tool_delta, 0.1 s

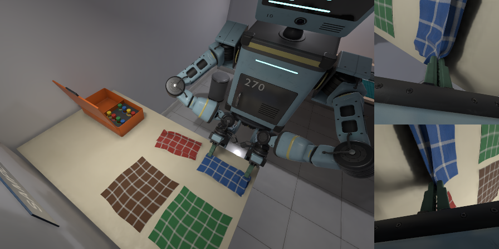R 171 788 500, -33 80 -50, -42 -60 -68, 4. L 345 788 386, -33 80 -49, 44 59 67, 2. Base. Camera 831, 4 74 67, 100 -6 0

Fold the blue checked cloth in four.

R500483495494500501502 L501517495507500500498
